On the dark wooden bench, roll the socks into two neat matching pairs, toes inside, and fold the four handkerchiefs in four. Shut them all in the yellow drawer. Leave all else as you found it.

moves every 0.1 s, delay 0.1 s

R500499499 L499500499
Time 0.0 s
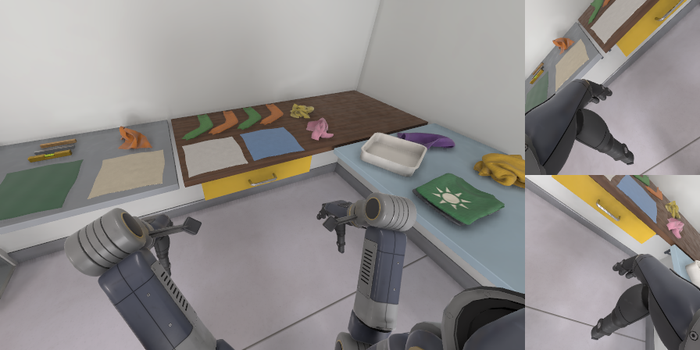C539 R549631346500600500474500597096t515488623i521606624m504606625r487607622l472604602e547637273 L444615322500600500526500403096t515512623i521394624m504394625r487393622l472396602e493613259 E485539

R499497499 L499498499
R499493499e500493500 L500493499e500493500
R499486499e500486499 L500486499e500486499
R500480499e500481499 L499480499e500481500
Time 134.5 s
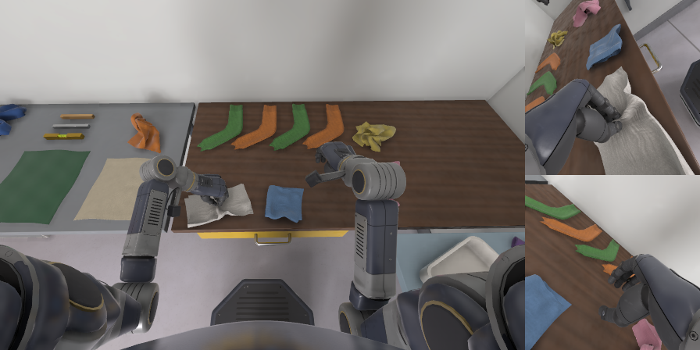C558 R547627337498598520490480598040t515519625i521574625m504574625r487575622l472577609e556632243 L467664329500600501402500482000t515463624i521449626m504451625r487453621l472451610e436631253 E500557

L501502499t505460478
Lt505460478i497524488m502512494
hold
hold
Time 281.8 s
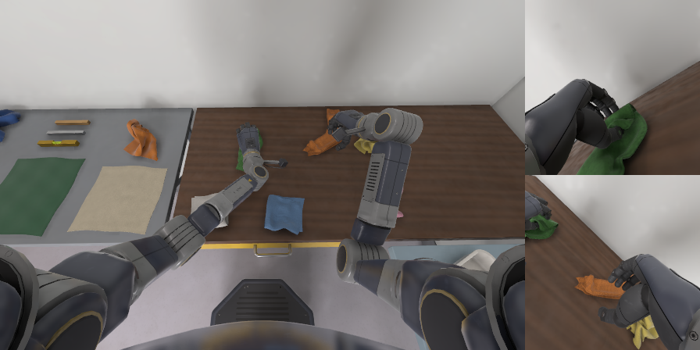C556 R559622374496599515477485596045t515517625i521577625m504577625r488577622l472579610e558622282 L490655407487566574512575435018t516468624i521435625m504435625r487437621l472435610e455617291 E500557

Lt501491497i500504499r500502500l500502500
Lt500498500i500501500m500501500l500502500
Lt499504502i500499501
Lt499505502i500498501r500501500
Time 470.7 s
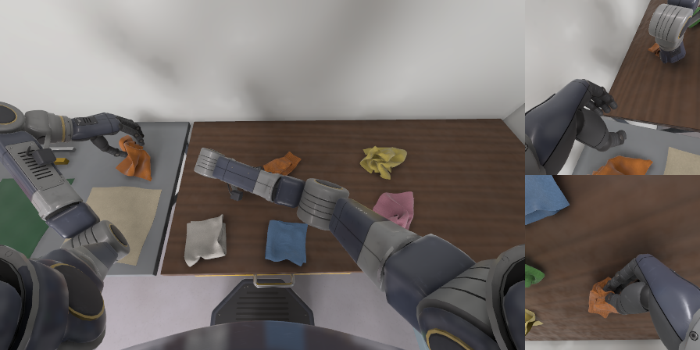C558 R506655347586527543476596488000t513542624i522553626m504555625r488547622l472549609e533604297 L408616348520597515424525440040t515481625i521426626m504425625r488425622l472423609e415615277 E500557

R496501496499501503500
R497501496499501503500
R496500497499501503500
R497500497499501502500
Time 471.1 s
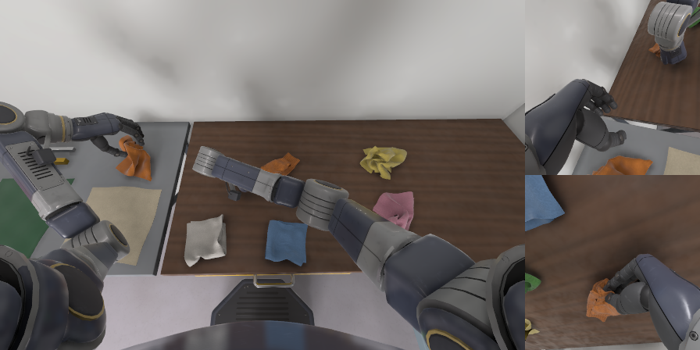C558 R503656346585532541471595486000t513542624i522553626m504555625r488547622l472549609e533604297 L408616348519597515424525440040t515481625i521426626m504425625r488425622l472423609e415615277 E500557

R496500497499501502500
R496500497499501502500
R496500496499501502500
R497501496499501502500
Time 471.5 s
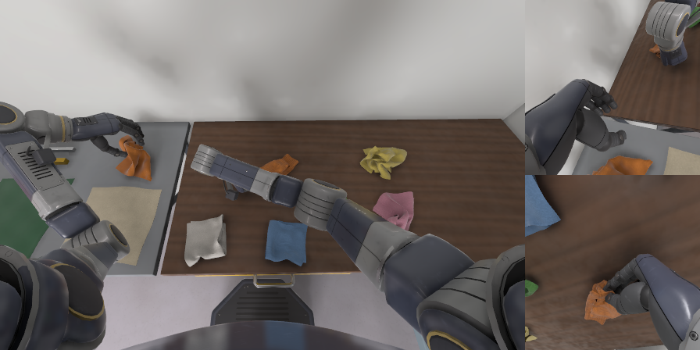C558 R501657345585535539468594485000t513542624i522553626m504555625r488547622l472549609e531604297 L408616348520597515424525440040t515481625i521426626m504425625r488425622l472423609e415615277 E500557

R497500497499502502500
R496500497499502503500
R496500497
R497500497499501502500
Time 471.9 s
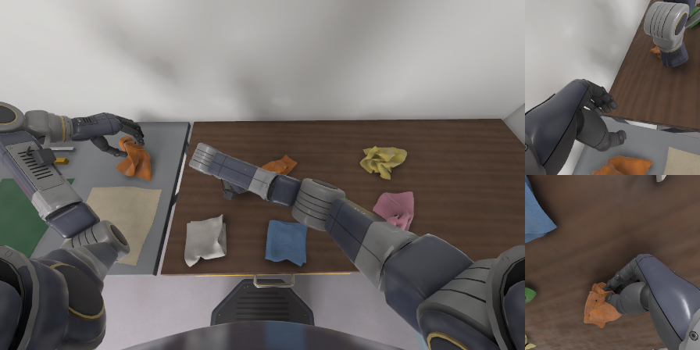C558 R499657344585538537465592485000t513542624i522553626m504555625r488547622l472549609e530604297 L408616348519597515424525440040t515481625i521426626m504425625r488425622l472423609e415615277 E500557

R497500497499501502500
R497500497499501502500
R497500497500501502500
R498500497500500502500
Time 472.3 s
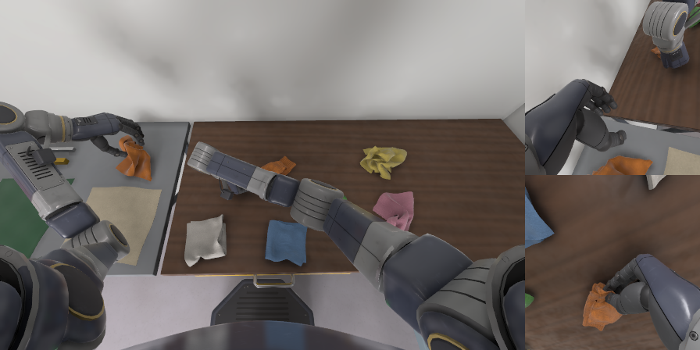C558 R497658343584541535462591484000t513542624i522553626m504555625r488547622l472549609e530603297 L408616348519597515424525440040t515481625i521426626m504425625r488425622l472423609e415615277 E500557

R498500497
R499499498499501501500
R498499498
R499500498500501501500
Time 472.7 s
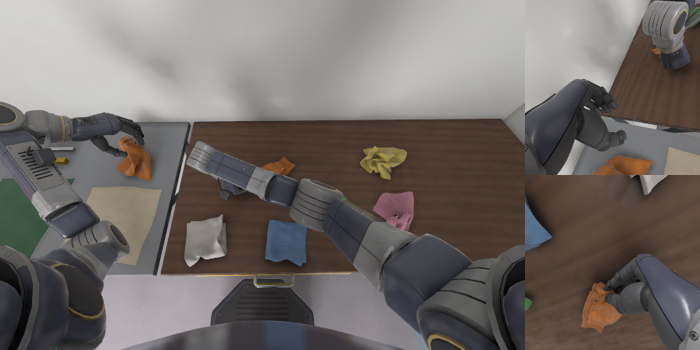C558 R496658342584543534461590483000t513542624i522553626m504555625r488547622l472549609e529603297 L408616348519597515424525440040t515481625i521426626m504425625r488425622l472423609e415615277 E500557

R500500498500500501500
hold
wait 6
R501499499t507537479i496475488
R501498499500500501500t505525487i497484493m500494497r500505500l499505500
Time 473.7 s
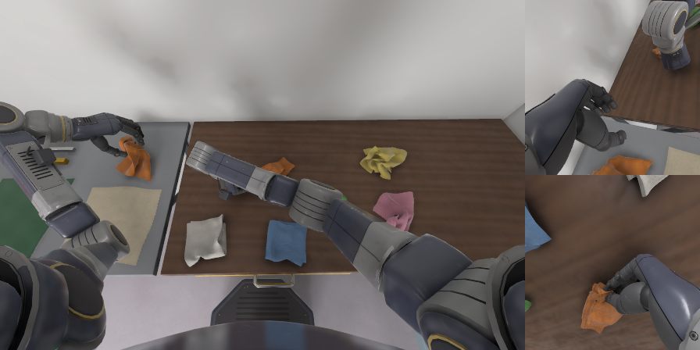C558 R496658342583543534460590483000t513542624i522553626m504555625r488547622l472549609e529603297 L408616348520597515424525440040t515481625i521426626m504425625r488425622l472423609e415615277 E500557

R501497499500500502500t503503497i499502499m500504499r499515501l499514501
R501498499499500502500t503488500i500507498m500510500r500517500l499516501
R500498499499500502500t504485501i501513499m501510501l501512500
R500497499499500503500t502484502i500512499m500507501r501506499l502506499
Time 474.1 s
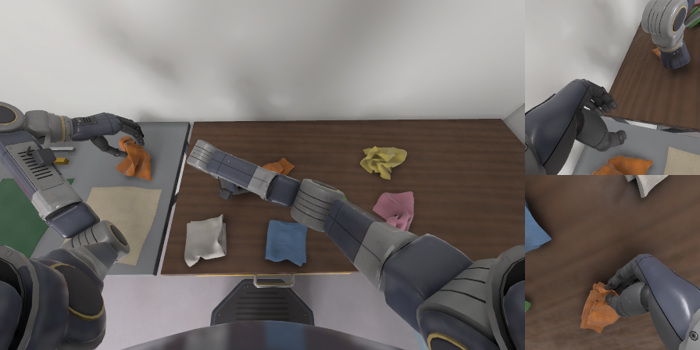C558 R496657342582546533458589482008t515537623i521558625m504561625r487562622l471563610e530604297 L409616348519597515424525440040t515481625i521426626m504425625r488425622l472423609e415615277 E500557

R501497499t500494501i500506500r500502500l501503499
R501497499500500502500t500499500
Rt500502500i500499501m500499500
R501498498500500501500m500499500
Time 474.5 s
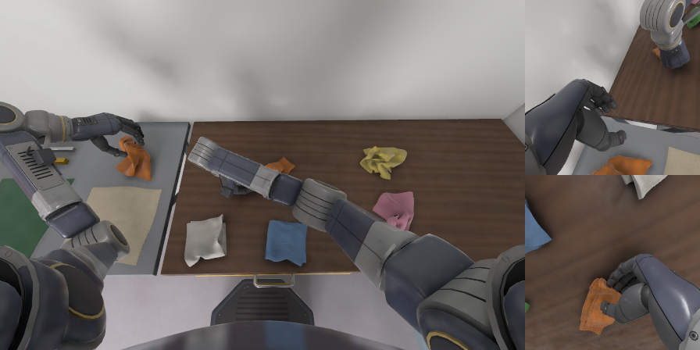C558 R495656342581549533455587482024t515527624i521566625m504566625r487566622l472568609e532604297 L408616348520597515424525440040t515481625i521426626m504425625r488425622l472423609e415615277 E500557

Ri500499500
R501499499
hold
hold
R499499498499500501500
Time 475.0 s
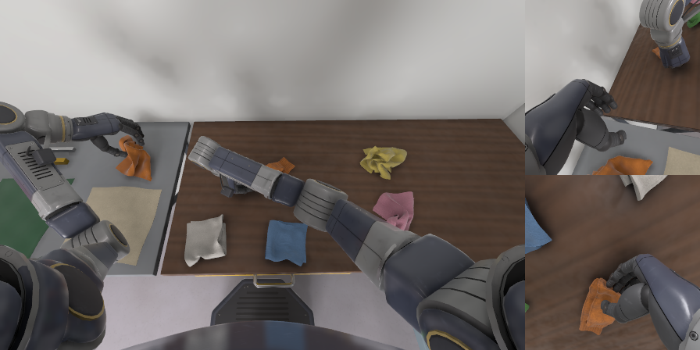C558 R495656342581549533454587482022t515528624i521565625m504565625r487566622l472568609e532604297 L408616348520597515424525440040t515481625i521426626m504425625r488425622l472423609e415615277 E500557

R497499498499499502500
R496499497
R495499496499500502500
R495499497
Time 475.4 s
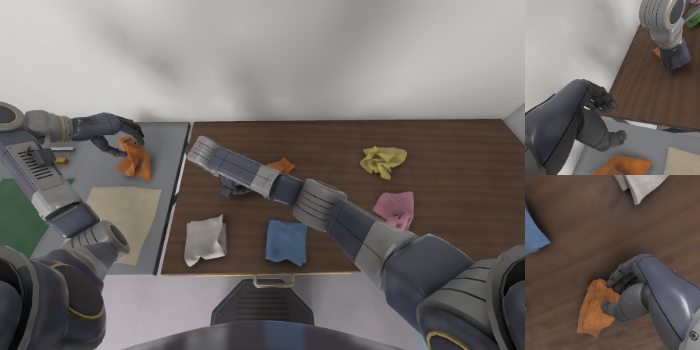C558 R493656341579552533452586480022t515528624i521565625m504565625r487566622l472568609e531604297 L408616348519597515424525440040t515481625i521426626m504425625r488425622l472423609e415615277 E500557

R495498497499500502500
R495497497499500503500
R495497497499500503500
R496497497499500503500e501497503
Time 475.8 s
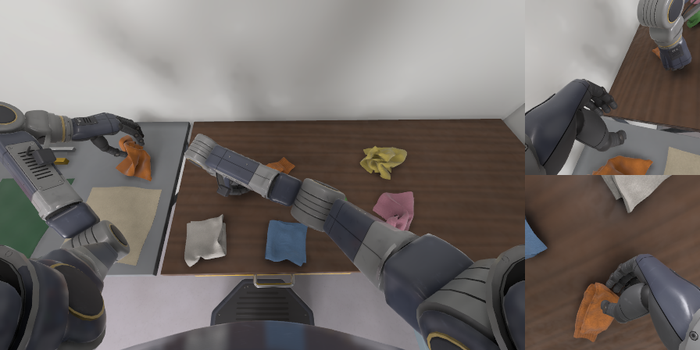C558 R491656340577555532449583479022t515528624i521565625m504565625r487566622l472568609e530604297 L409616348520597515424525440040t515481625i521426626m504425625r488425622l472423609e415615277 E500557

R496496497499500504500
R498494498498500506500
R499492497496500509500
R500487498495500512500
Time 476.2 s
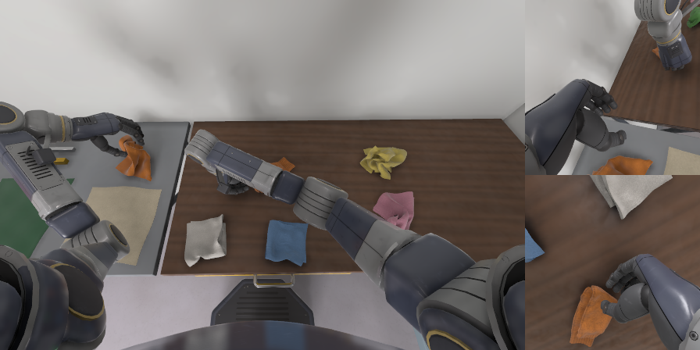C558 R489653339572563530442578476022t515528624i521565625m504565625r487566622l472568609e533604298 L409616348520597515424525440040t515481625i521426626m504425625r488425622l472423609e415615277 E500557

R500482498494500513500
R501482499494499514500
R503484500493499514500
R507485501493498514500
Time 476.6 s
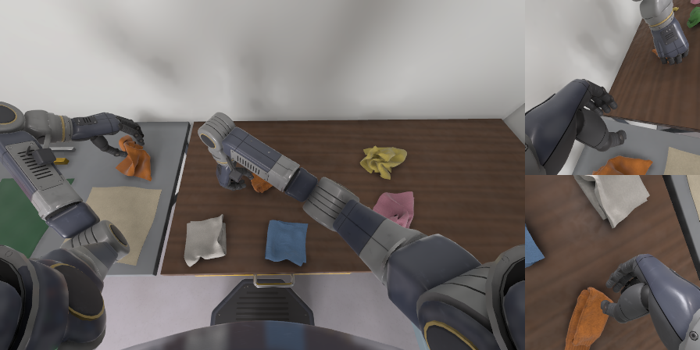C558 R488647339556579524427561468022t515528624i521565625m504565625r487566622l472568609e539606298 L408616348520597515424525440040t515481625i521426626m504425625r488425622l472423609e415615277 E500557

R509486503493497514500
R512488504493497513500
R514489504494497513500
R516490505494498512500
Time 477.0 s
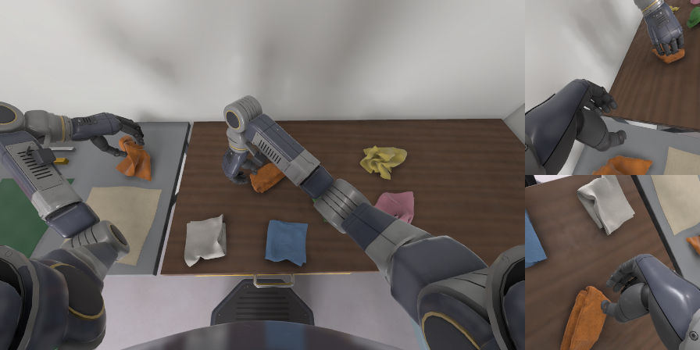C558 R492642341537591517418541460022t515528624i521565625m504565625r487566622l472568609e546608297 L408616348520597515424525440040t515481625i521426626m504425625r488425622l472423609e415615277 E500557

R518491506494498512500
R519492507494498511500
R518493506494498510500
R518494506495498509500
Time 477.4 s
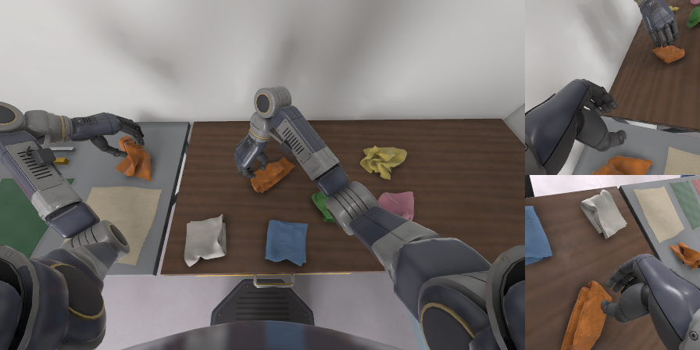C558 R499639343520597510414522454022t515528624i521565625m504565625r487566622l472568609e552609297 L408616348520597515424525440040t515481625i521426626m504425625r488425622l472423609e414615277 E500557

R518495506496498508500
R517496506496498507500
R516496505496498507500
R514496505497499506500
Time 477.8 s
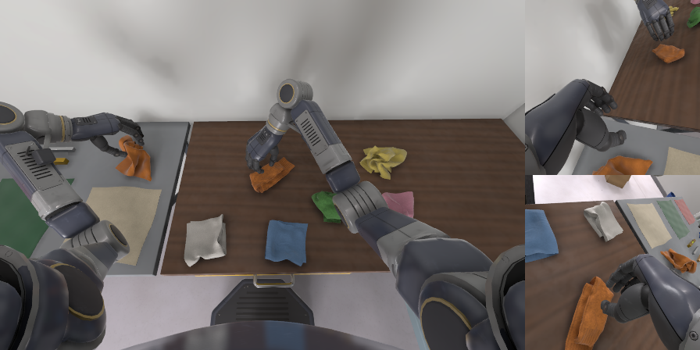C558 R505637346508600504414509450022t515528624i521565625m504565625r487566622l472568609e555608297 L408616348520597515424525440040t515481625i521426626m504425625r488425622l472423609e414615277 E500557

R514497505498499506500
R513498504498499505500
R512498503498499504500
R507499502
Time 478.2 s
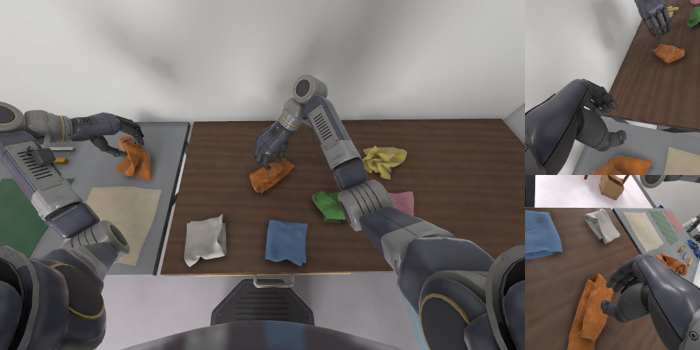C558 R510636348500600501414501449022t515528624i521565625m504565625r487566622l472568609e558608298 L408616348519597515424525440040t515481625i521426626m504425625r488425622l472423609e414615277 E500557

R503500500499500501500
hold
hold
R499502500500499501500t500496500i500504500m500504500r500504500l500504500
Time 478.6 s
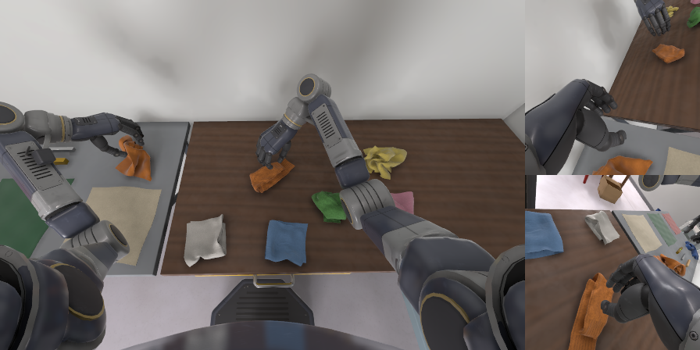C558 R511636348499600500414499449022t515528624i521565625m504565625r487566622l472568609e558607298 L408616348520597515424525440040t515481625i521426626m504425625r488425622l472423609e414615277 E500557

R498506501t500489500i500511500m500511500r500511500l500511500
R498508501499498501500
R498509502499498501500
R497510502499498502500
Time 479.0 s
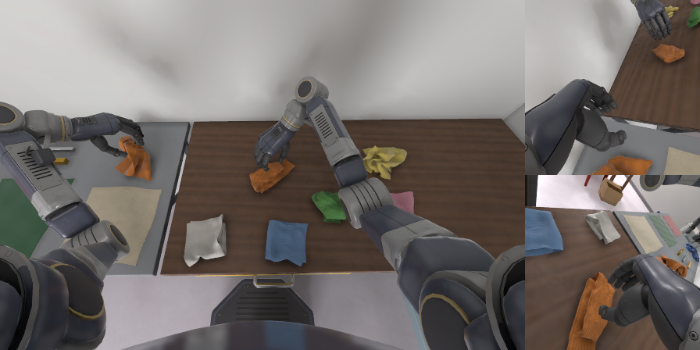C558 R509640349498600498415497447043t515518624i521576625m504576625r487576622l472578609e557606299 L408616348519597515424525440040t515481625i521426626m504425625r488425622l472423609e414615277 E500557

R497511502499497502500
R496513503499497502500
R496514503498497503500
R496514503498496503500
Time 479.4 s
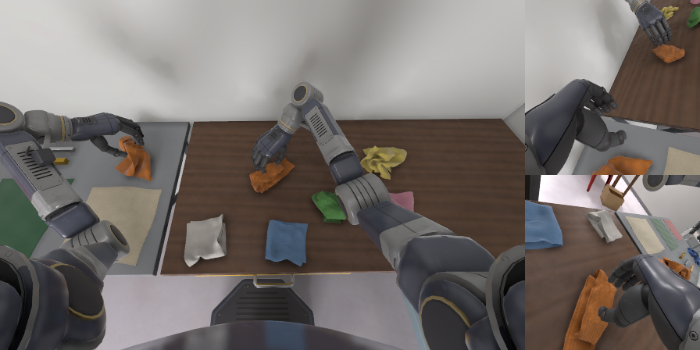C558 R507646351494600495418493443044t515517624i521576625m504576625r487577622l472578609e555604301 L408616348519597515424525440040t515481625i521426626m504425625r488425622l472423609e414615277 E500557

R497514503498496503500
R498515502498495504500
R500514501498496504500
R500512499499498502500
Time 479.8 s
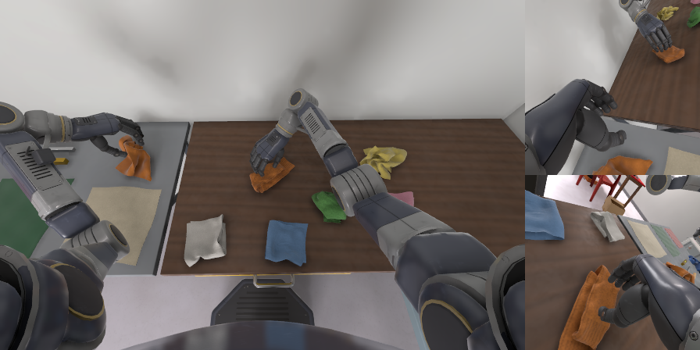C558 R506652352490599491423486438044t515517624i521576625m504576625r487577622l472578609e551600304 L408616348519597515424525440040t515481625i521426626m504425625r488425622l472423609e414615277 E500557

R501511498
R501510499
R501509499
R501507499
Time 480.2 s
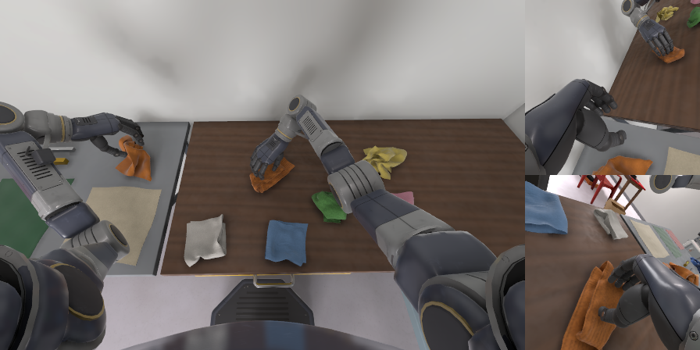C558 R506657352489599491423486438044t515517624i521576625m504576625r487577622l472578609e550599305 L408616348519597515424525440040t515481625i521426626m504425625r488425622l472423609e414615277 E500557

R501506499
R501504498
R501503498
R501503498
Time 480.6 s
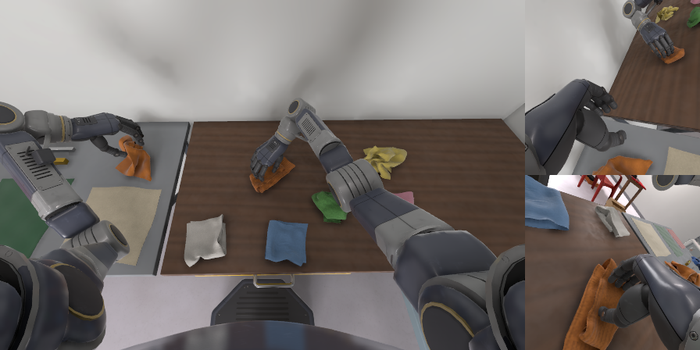C558 R506660352489599491423486438044t515517624i521576625m504576625r487577622l472578609e550599305 L408616348520597515424525440040t515481625i521426626m504425625r488425622l472423609e414615277 E500557

R501502499
hold
R501500498t499500500
hold
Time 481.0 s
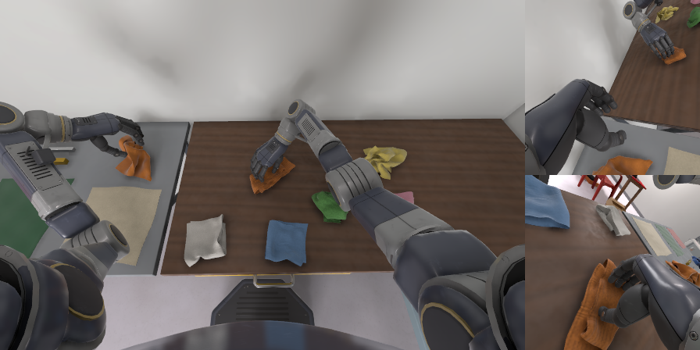C558 R506660352489599491423486438044t515517624i521576625m504576625r487577622l472578609e549598305 L408616348519597515424525440040t515481625i521426626m504425625r488425622l472423609e414615277 E500557

hold
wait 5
R501500497
R501502497
R501502498
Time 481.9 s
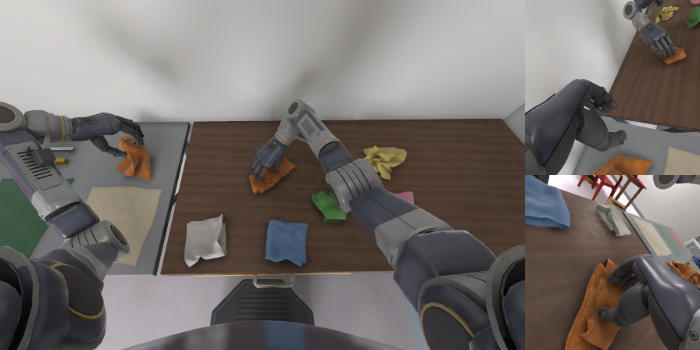C558 R506661352489599491423486438044t514517624i521576625m504576625r487577622l472578609e549599305 L408616348520597515424525440040t515481625i521426626m504425625r488425622l472423609e414615277 E500557

Rt501500500
R501502498
R501503498
Rt501499500
hold
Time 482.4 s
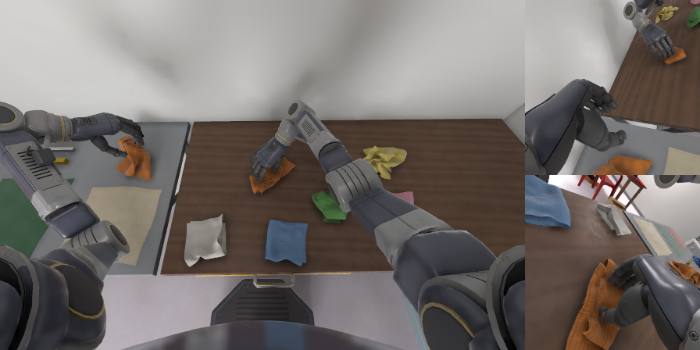C558 R506661353489599492423487438043t515518624i521576625m504576625r487577622l472578609e549599305 L408616348519597515424525440040t515481625i521426626m504425625r488425622l472423609e414615277 E500557

R501503497
hold
R501503497
hold
hold
R501504497t500499501
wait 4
R501503497t500498500
hold
Rt499498500
hold
hold
Rt499504500i500495500m500495500r500495500l500495500
hold
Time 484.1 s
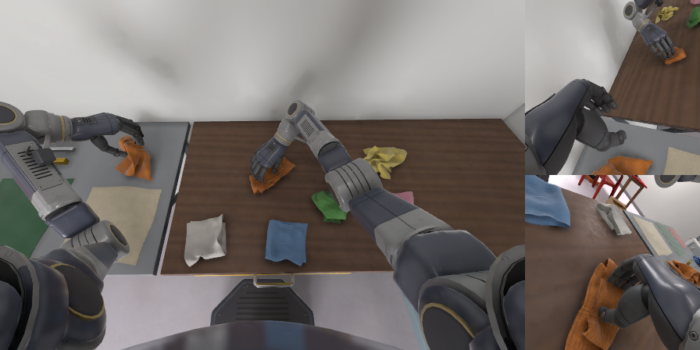C557 R506661353490599492423487438044t515517624i521576625m504576625r487576622l472578609e549599305 L408616348519597515424525440040t515481625i521426626m504425625r488425622l472423609e414615277 E500557

Rt500505500i500495500m500495500r500495500l500495500
Ri500495500m500495500r500495500l500495500
Rt500504500i500495500m500495500r500495500l500495500
Rt500504500i500495500m500495500r500495500l500495500
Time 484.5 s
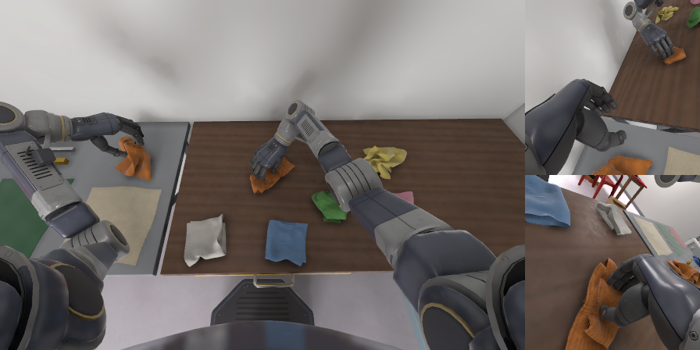C558 R506661353490599492423487438033t515521624i521569625m504569626r487569622l472571609e549598305 L408616348519597515424525440040t515481625i521426626m504425625r488425622l472423609e414615277 E500557

R501504497t500504500i500495500m500494500r500495500l500495500
Rt500504500i500495500m500494500r500495500l500494500
R501503496t500504500i500495500m500494500r500495500l501494500
Rt500505500i500495500m500494499r500495500l501494500
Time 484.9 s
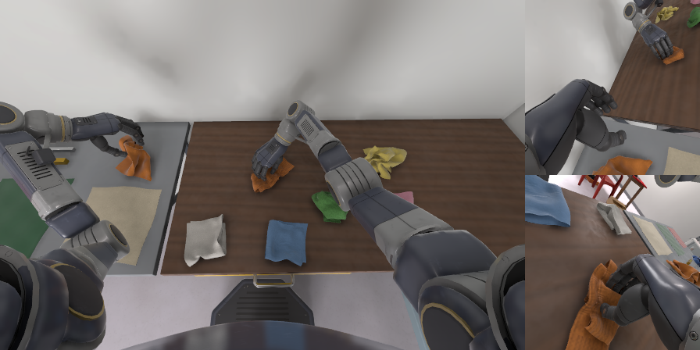C557 R506661353490599492423487438024t515524624i521563625m504562626r487563622l472564609e549598305 L408616348519597515424525440040t515481625i521426626m504425625r488425622l472423609e414615277 E500557

R501503497i500495500m500494499r500495500l500494500
Rt501505500i500494500m500494500r500494500l500495500
Rt501506500i500494500m500495500r500494500l500495500
Rt501506500i500493500m500494500r500494500l500494500
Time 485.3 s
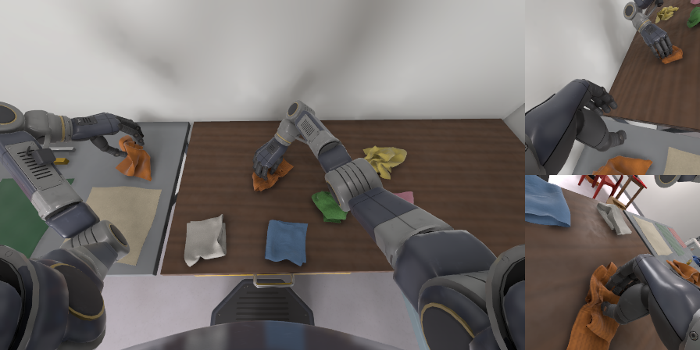C557 R506661353490599492423487438015t515527624i521558626m504556626r487556622l472557609e549598305 L408616348519597515424525440040t515481625i521426626m504425625r488425622l472423609e414615277 E500557

R501504497t500502500i500492499m500493499r500494500l500494500
Ri500491498m500493499r500494500l500495500
R501503497t501510498m501496498
Rt503526492i498486494m501493496
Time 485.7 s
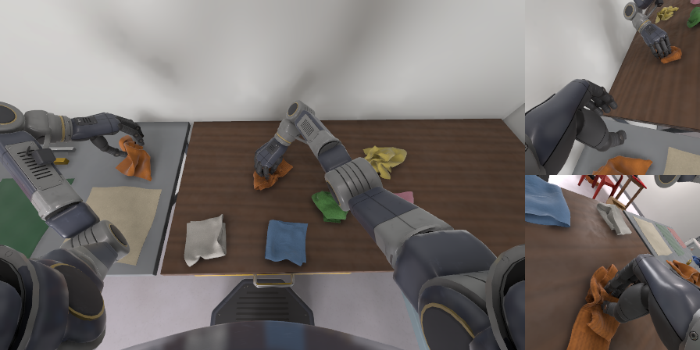C557 R506661353489599492423487438008t514528625i522551626m503551626r487549622l472550610e549598306 L408616348519597515424525440040t515481625i521426626m504425625r488425622l472423609e414615277 E500557

Rt505539483i497480490m501490494
R501503497t506542479i497477488m501488493
Rt506540480m502487493
R501503497t506540480
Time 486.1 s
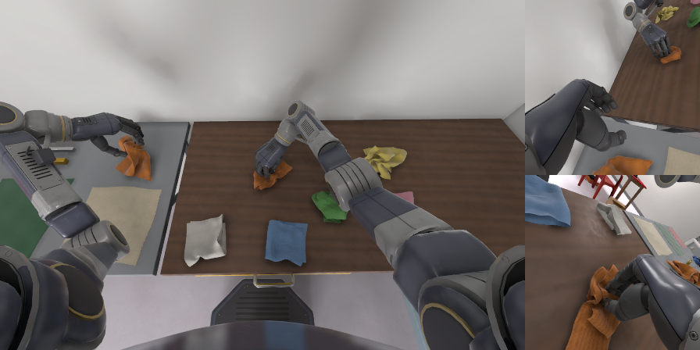C558 R506661353489599492423487438003t514533624i521551626m502551626r487547622l472549610e549598305 L408616348519597515424525440040t515481625i521426626m504425625r488425622l472423609e414615277 E500557

Rt506540480i497475488
Rm504486493
R501504497t506540479i496474486
Rm504485493
hold
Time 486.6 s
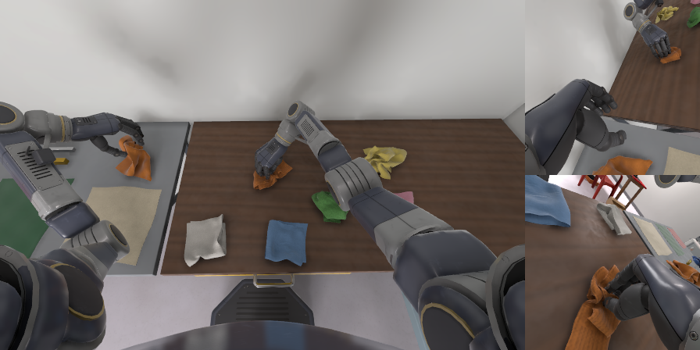C557 R506661353489599492423486438002t515534624i522551626m503551626r487547622l472549610e549598306 L408616348519597515424525440040t515481625i521426626m504425625r488425622l472423609e414615277 E500557

R501503496i496475487m503485492
hold
R501504497
hold
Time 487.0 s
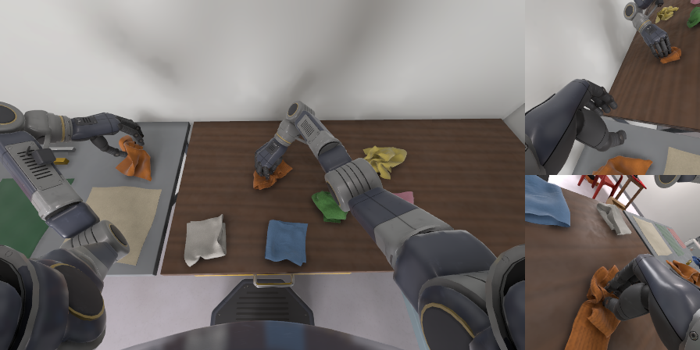C557 R506661353489599492423486438002t515534624i522551626m503551627r487547622l472549610e549598306 L408616348519597515424525440040t515481625i521426626m504425625r488425622l472423609e414615277 E500557

Ri496474487
hold
Rt505541479
hold
Rm502485492
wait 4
R502503496
